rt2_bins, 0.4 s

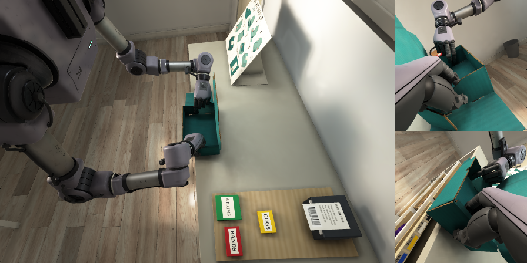R 358 -111 835, 34 -2 -94, 7 100 0, 7, tips 15 38 124, 22 60 125, 5 59 125, -12 43 56, -28 40 51. L 364 118 832, -20 -28 -94, 4 95 -30, 0, tips 15 -44 123, 21 -56 126, 5 -44 63, -12 -43 56, -28 -41 51. Base. Camera 389 -488 1559, -3 55 -83, 100 -6 -8

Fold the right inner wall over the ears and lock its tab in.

0 126 130 128 128 128 129 231 128 123 130 128 129 128 128 132 129 128 128 127 128 128 128 128 128 128 128 128 128 255 128 129 128 128 127 129 128 128 128 128 128 128 128 128 128 128 128 128
